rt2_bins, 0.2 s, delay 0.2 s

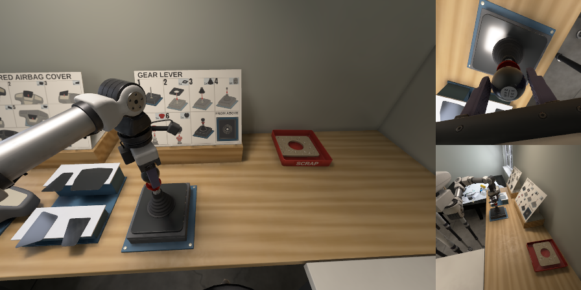R 549 241 203, -1 -1 -100, -72 -70 1, 56. Base. Camera 254 13 576, 76 12 -63, 15 -99 0

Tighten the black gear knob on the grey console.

0 128 128 128 128 128 209 124 128 128 128
